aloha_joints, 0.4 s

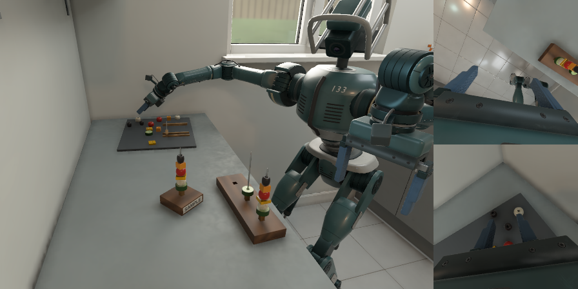R joints 111 81 -118 78 -122 54 58, 511 -683 88, 48 -52 -70, -74 -68 -1, 44. L joints 121 51 -105 70 -75 105 -161, 512 381 232, 0 0 -100, 0 -100 0, 110. Torso joints 275. Base. Camera 989 547 508, -55 -72 -42, -80 59 3
[2.118, 0.883, -1.837, 1.225, -1.303, 1.838, -2.809, 1.00, 1.941, 1.415, -2.059, 1.359, -2.132, 0.935, 1.007, 0.40, 0.275, 0.000, 0.000, 0.000]

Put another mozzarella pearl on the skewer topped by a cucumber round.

[2.118, 0.883, -1.837, 1.225, -1.303, 1.838, -2.810, 1.00, 1.813, 1.300, -2.066, 1.094, -2.070, 0.855, 1.064, 0.40, 0.275, 0.000, 0.000, 0.000]
